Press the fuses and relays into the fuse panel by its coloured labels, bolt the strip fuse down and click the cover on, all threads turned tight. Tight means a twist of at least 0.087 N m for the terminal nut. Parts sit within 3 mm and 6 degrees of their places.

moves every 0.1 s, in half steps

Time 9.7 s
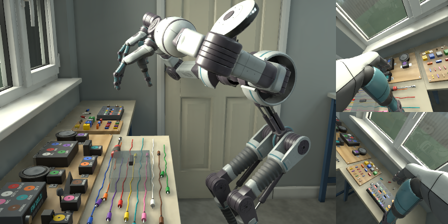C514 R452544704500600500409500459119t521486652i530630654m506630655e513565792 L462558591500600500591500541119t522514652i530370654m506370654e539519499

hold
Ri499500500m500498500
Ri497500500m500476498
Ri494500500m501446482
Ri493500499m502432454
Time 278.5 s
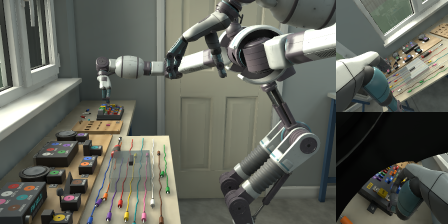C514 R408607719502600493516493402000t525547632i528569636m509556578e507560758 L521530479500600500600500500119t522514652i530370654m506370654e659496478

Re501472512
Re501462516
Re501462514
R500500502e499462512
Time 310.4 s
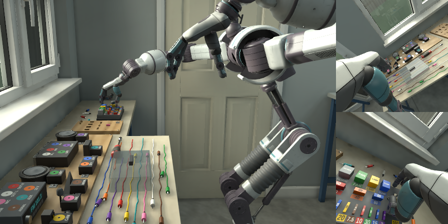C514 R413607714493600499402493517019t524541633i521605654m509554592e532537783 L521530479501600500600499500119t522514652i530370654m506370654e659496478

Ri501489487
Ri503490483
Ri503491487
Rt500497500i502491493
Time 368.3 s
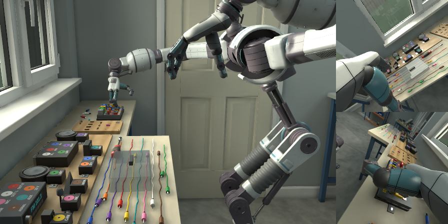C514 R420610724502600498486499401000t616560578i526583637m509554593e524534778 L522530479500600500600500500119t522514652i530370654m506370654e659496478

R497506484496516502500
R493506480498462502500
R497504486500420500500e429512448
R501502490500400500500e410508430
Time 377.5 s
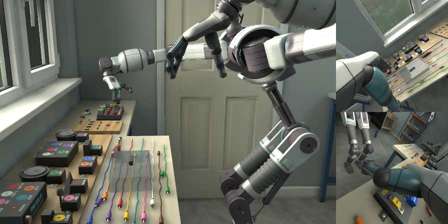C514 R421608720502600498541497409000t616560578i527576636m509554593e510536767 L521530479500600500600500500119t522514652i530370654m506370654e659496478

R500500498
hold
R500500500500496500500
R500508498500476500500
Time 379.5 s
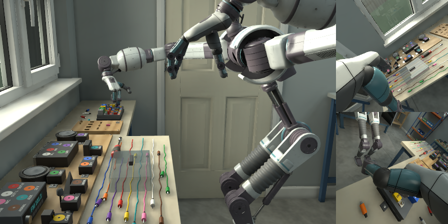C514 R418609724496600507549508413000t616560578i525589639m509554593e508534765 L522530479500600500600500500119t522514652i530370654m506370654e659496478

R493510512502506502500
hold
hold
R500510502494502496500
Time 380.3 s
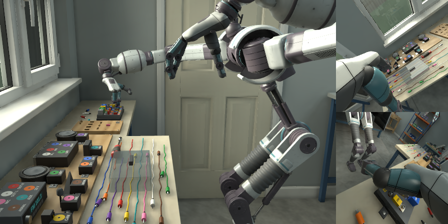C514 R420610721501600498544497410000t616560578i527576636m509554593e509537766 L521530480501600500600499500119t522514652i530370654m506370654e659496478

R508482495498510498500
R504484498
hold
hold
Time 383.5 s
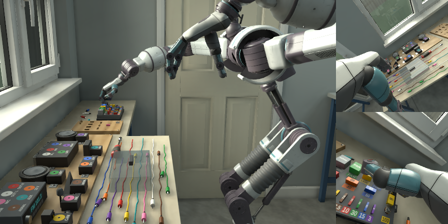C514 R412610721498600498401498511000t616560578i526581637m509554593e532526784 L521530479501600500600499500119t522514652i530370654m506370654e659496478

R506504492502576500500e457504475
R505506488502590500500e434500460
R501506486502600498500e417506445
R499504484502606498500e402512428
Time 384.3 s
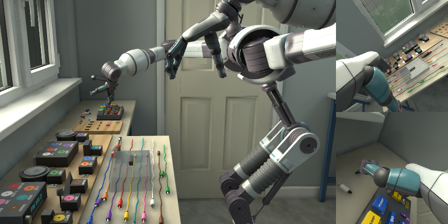C514 R411610717498600502490498599000t616560578i526580637m509554593e503531760 L521530479501600500600499500119t522514652i530370654m506370654e659496478

hold
R500504494
hold
R498504502
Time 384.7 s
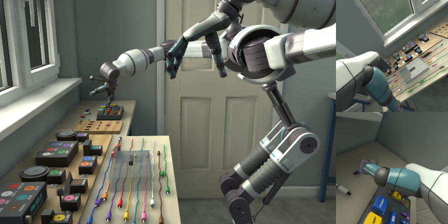C514 R411610717499600503491497600000t616560578i526580637m509554593e501531758 L521530480500600500600500500119t522514652i530370654m506370654e659496478

R497504514
R497504520500472498500
R495502516498426500500e557482558
R495498510498396502500e581478577
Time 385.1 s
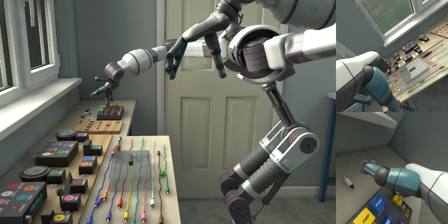C514 R410611720500600502457498590000t616561579i527576636m509554593e506530764 L521531479501600500600499500119t522514652i530370654m506370654e659496478

R498494506498388502500e589482578
R498498504498390502500
R496498502496396502500e583492559
R498500500496406504500
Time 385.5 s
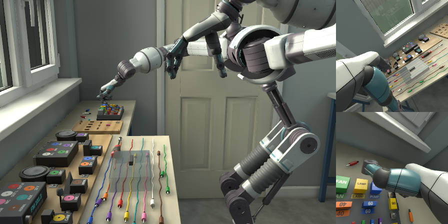C514 R409610721499600501406498533000t616560578i527576636m509554593e523527778 L521530480500600500600500500119t522514652i530370654m506370654e659496478

R498498500496420504500e546484529
R498500502496432502500
R496498500496436500500
R498500500498442500500
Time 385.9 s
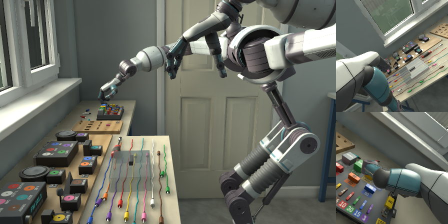C514 R409610721498600499401498483000t616560578i527576636m509554593e530525783 L521530479500600500600500500119t522514652i530370654m506370654e659496478

R498498500498446502500e504492502
R498500500496450500500
R496498500498450500500
R500498502498456500500
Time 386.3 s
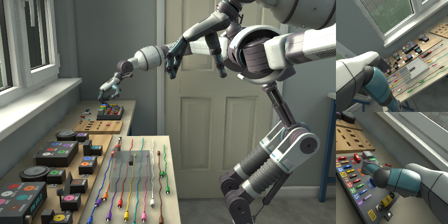C514 R409610720498600498415497448000t616560578i527576636m509554593e530525783 L521530479500600500600500500119t522514652i530370654m506370654e659496478

R511502511498476500500
R519502515498498500500
R515502509500524500500
R510504503500542498500
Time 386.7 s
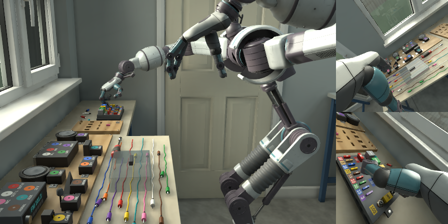C514 R411610722498600498412497452000t616560578i526581637m509554593e533525784 L521530479500600500600500501119t522514652i530370654m506370654e659496478

R508506500500550498500e514504507
R508506498500552500500e514524507
R508506498500556500500e510534505
R508506497500564500500e498534498
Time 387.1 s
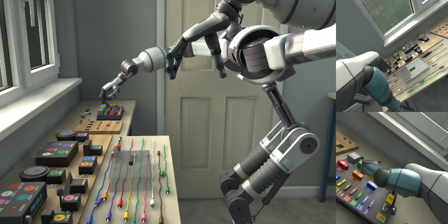C514 R412610721498600498401497490000t616560578i526582637m509554593e535529785 L521530479501600500600499500119t522514652i530370654m506370654e659496478

R508506497502568500500
R506506494502574500500
R505506490502586500500
R503506488502598498500e423512451
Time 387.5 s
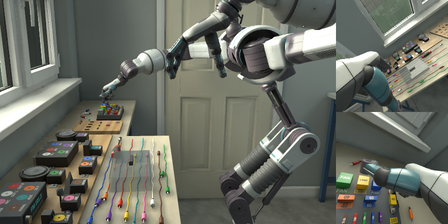C514 R412610720497600499412498547000t616560578i526581637m509554593e528533781 L521530480501600500600499500119t522514652i530370654m506370654e659496478

R501506486504606498500e402512432
R499506484504610498500e397518419
R495506482504612498500e399524412
R495506486504602496500e409526412
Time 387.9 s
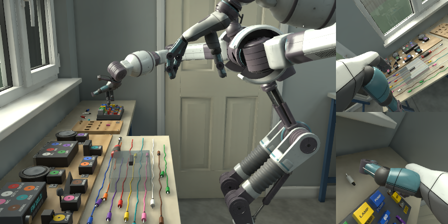C514 R412610718498600500473499596000t616560578i526580636m509554593e509537766 L521530480501600500600499500119t522514652i530370654m506370654e659496478

R494504500504562496500e445514445
R493504514504512498500
R495502518502452500500
R495498514500410500500
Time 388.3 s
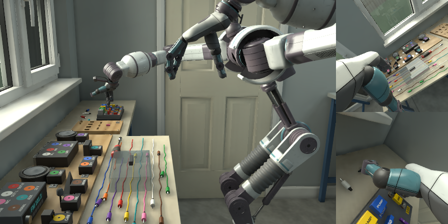C514 R410611720500600502466498594000t616560578i527576636m509554593e506538763 L521531479501600500600499500119t522514652i530370654m506370654e659496478

R497494510500390502500
R496496504498388504500
R496498502496394504500
R496498502496400504500e575484551
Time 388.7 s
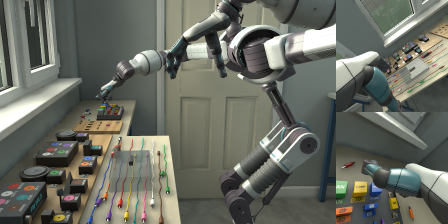C514 R410611721499600501409498541000t616560578i527576636m509554593e523535778 L521530480500600500600500500119t522514652i530370654m506370654e659496478

R496498502496412504500e558476538
R496496500496424504500e537464524
R498498498496430502500e519454513
R498498500496436500500e506450504
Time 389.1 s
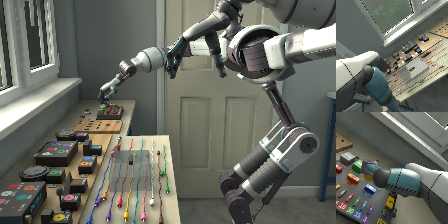C514 R409610720498600500401498486000t616560578i527576636m509554593e531528783 L521530479500600500600500500119t522514652i530370654m506370654e659496478

R496498502496444500500
R496498500496448500500e496488498
R498498500498450500500
R498496502498454500500
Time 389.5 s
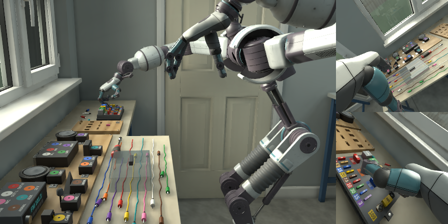C514 R409610721498600498414498449000t616560578i527576636m509554593e530524783 L521530480500600500600500500119t522514652i530370654m506370654e659496478

R507500508498472500500
R517502513498494500500
R517502509500520500500
R512504505500540500500
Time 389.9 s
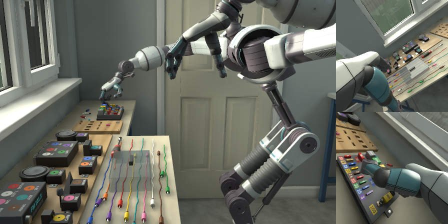C514 R411610722498600498413497451000t616560578i526581637m509554593e532525784 L521530479500600500600500501119t522514652i530370654m506370654e659496478

R510504501500548500500
R508506498500550498500
R508506498500554498500
R508506497502558500500
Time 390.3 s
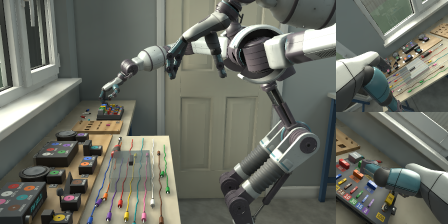C514 R412610721498600498401498487000t616560578i526582637m509554593e534524784 L521530479501600500600499500119t522514652i530370654m506370654e659496478

R506506496502560500500
R506506496502562500500e475506486
R506506494502574500500
R505506490502590500500e438506462
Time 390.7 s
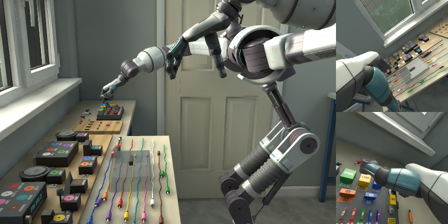C514 R412610720497600499407498537000t616560578i526582637m509554593e529526782 L521530480501600500600499500119t522514652i530370654m506370654e659496478

R503506488502600498500e417504445
R499506484504608498500e398506426
R497506482504612498500e397514415
R495506482504612496500e398522405
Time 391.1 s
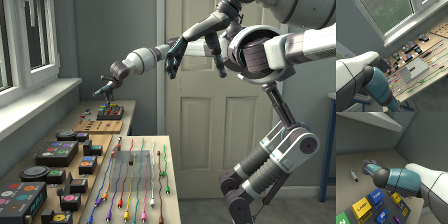C514 R412610718498600500462499593000t616560578i526580637m509554593e510528768 L521530480500600500600500500119t522514652i530370654m506370654e659496478

R495506486504588496500e421520421
R499504488506544498500
R500504492
hold
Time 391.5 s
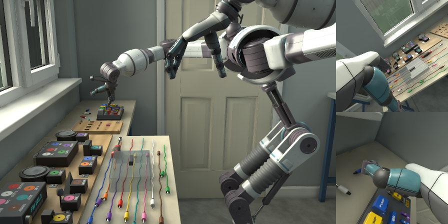C514 R412610717499600502491497600000t616560578i526581637m509554593e501530758 L521530480501600500600499500119t522514652i530370654m506370654e659496478

hold
R498504506
R497504518500492500500
R495502520498454500500
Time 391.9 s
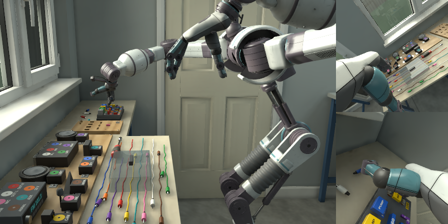C514 R411611719500600502484498599000t616560578i527576636m509554593e502530759 L521531479500600500600500501119t522514652i530370654m506370654e659496478

R493498514498412500500e564480564
R495496510498392502500e582476575
R496496506498388504500e591484576
R498498502498394504500
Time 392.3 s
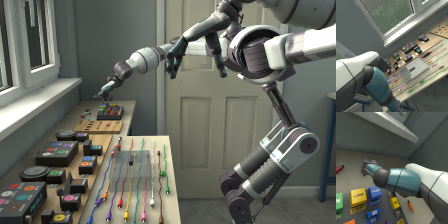C514 R410610721499600502419498559000t616560578i527576636m509554593e517526773 L521530480500600500600500500119t522514652i530370654m506370654e659496478

R496496500496400504500e579496555
R496500502496412504500e562490540
R496498502496426504500e541482525
R498498500496434502500
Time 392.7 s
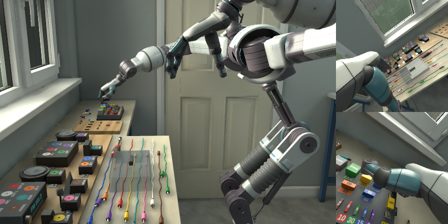C514 R409610721498600500400498501000t616560578i527576636m509554593e529524782 L521530480500600500600500500119t522514652i530370654m506370654e659496478

R498500500496438500500
R496498502496444500500
R496498500496448502500
R498500500498450502500
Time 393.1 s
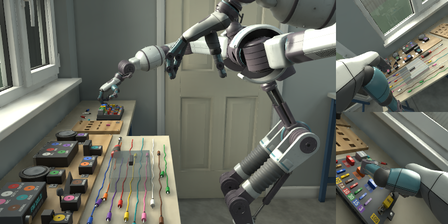C514 R409610720498600498408497460000t616560578i527576636m509554593e531523783 L521530479500600500600500500119t522514652i530370654m506370654e659496478

R498500500498452500500
R504500504498464500500
R515500513
R517502513500510500500
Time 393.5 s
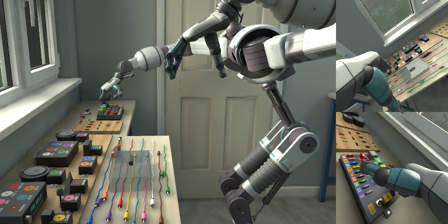C514 R410610722498600497418496443000t616560578i526579637m509554593e531526783 L521530479501600500600499500119t522514652i530370654m506370654e659496478

R514502507500532498500
R510504503500544498500
R508506500500550500500e512504507
R508506498500552500500e512520507
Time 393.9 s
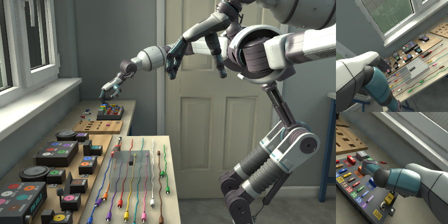C514 R412610721497600498404497472000t616561579i526581637m509554593e534525784 L521531479501600500600499500119t522514652i530370654m506370654e659496478

R508506498500558500500e506540502
R506506496500564500500e496548496
R506506496502570500500
R506506494502580500500
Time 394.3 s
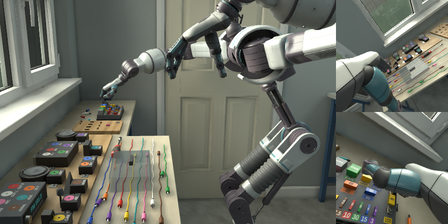C514 R412610720497600499402498520000t616560578i526582637m509554593e533532784 L521530480501600500600499500119t522514652i530370654m506370654e659496478

R505506490502590498500
R503506486502600498500
R501506484504608498500e406520432
R497506484504612498500e395518415
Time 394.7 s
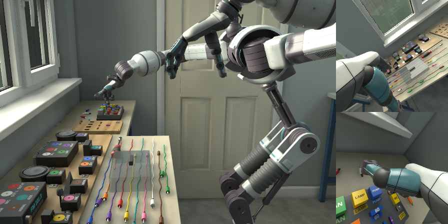C514 R413610719498600500442499582000t616560578i526580637m509554593e518537774 L521530480501600500600499500119t522514652i530370654m506370654e659496478

R495506482504612498500e396524405
R495506490506592496500e421524421
R494504506506548496500
R495502516504492498500e506508504
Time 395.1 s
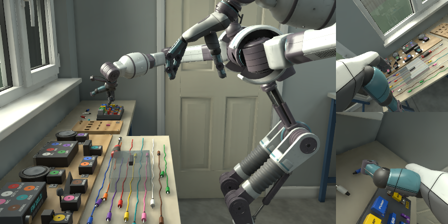C514 R411611719500600502489498599000t616560578i526577636m509554593e504541760 L521531479501600500600499500119t522514652i530370654m506370654e659496478

R495500516500436500500e547496547
R495498512500402502500e576482573
R496496508498390504500e587476578
R496498504498390504500e590480572
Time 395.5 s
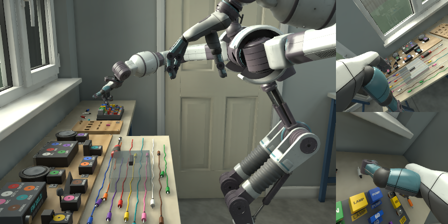C514 R410611721500600502427498569000t616560578i527576636m509554593e516538772 L521530480500600500600500500119t522514652i530370654m506370654e659496478

R496496502498394504500
R496496500496402504500
R496496502496414504500e552480533
R496498500496424502500e533462522
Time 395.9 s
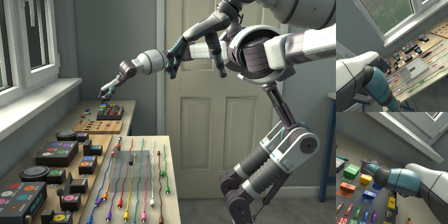C514 R410611721498600501400498506000t616560578i527576636m509554593e530535782 L521530480500600500600500500119t522514652i530370654m506370654e659496478

R496498500496430502500e513452511
R496498500496438502500
R496498500496444500500e498478500
R498500500496448500500
